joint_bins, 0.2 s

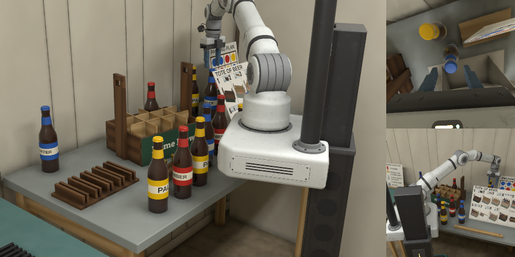R joints 64 58 52 0 70 -31, 370 -650 253, 0 0 -100, -55 -83 0, 55. Torso joints 602. Base. Camera -62 1393 733, 23 -91 -35, -97 -25 2

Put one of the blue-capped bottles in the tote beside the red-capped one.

128 133 134 128 118 128 128 128 128 128 128
